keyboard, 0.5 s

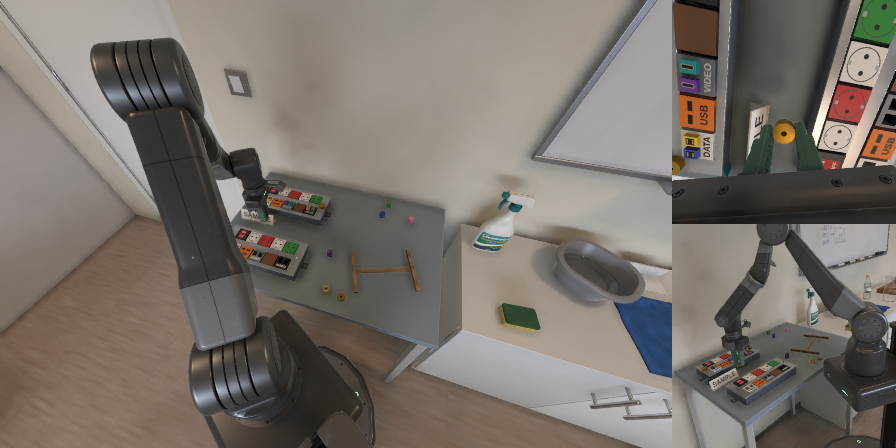R -254 654 591, 1 100 0, -4 0 -100, 22. Base. Head -43 50. Camera 737, 0 77 64, 100 0 0

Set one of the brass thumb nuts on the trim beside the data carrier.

> a87 f1 s52 q19 x11
